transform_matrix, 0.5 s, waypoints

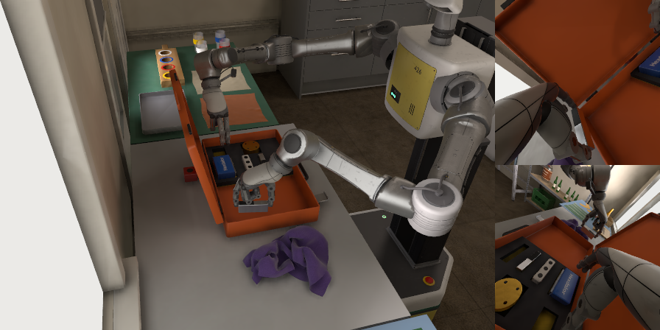R 728 -108 143, 0 0 -100, -1 100 0, 104, tips 9 -10 133, 26 112 135, 6 112 136, -11 43 71. L 703 232 122, 3 0 -100, -99 15 -3, 53, tips 11 -4 134, 17 -97 136, 7 -48 68, -11 -47 60. Base. Camera 927 1070 938, -19 -76 -62, -97 24 0
right matrix: -1.000 -0.006 0.003 0.728 -0.006 1.000 -0.002 -0.108 -0.003 -0.002 -1.000 0.143; gripper: 0.104; thumb: 0.009 -0.010 0.133; index: 0.026 0.112 0.135; middle: 0.006 0.112 0.136; ring: -0.011 0.043 0.071
left matrix: -0.147 -0.989 0.030 0.703 -0.989 0.147 0.004 0.232 -0.009 -0.029 -1.000 0.122; gripper: 0.053; thumb: 0.011 -0.004 0.134; index: 0.017 -0.097 0.136; middle: 0.007 -0.048 0.068; ring: -0.011 -0.047 0.060
base: 0.000 0.000 0.000

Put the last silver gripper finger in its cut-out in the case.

right matrix: -1.000 -0.006 0.003 0.728 -0.006 1.000 0.000 -0.109 -0.003 0.000 -1.000 0.143
left matrix: -0.667 -0.745 0.025 0.634 -0.745 0.667 -0.013 0.116 -0.007 -0.027 -1.000 0.122; gripper: 0.038; thumb: 0.012 -0.034 0.132; index: 0.018 -0.067 0.134
